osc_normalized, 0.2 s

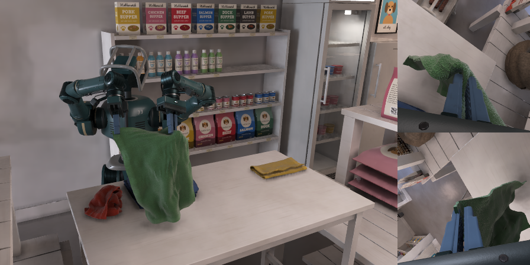R 605 19 1299, 59 7 -81, -81 0 -59, 4. L 604 222 1299, 56 1 -83, 56 -74 37, 6. Base. Camera 1860 206 1723, -94 9 -33, 9 100 1

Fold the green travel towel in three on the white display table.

[-0.001, 0.001, 0.002, 0.000, 0.000, 0.000, 0.89, 0.000, 0.000, 0.000, 0.000, 0.000, 0.000, 0.88, 0.000, 0.000, 0.000]
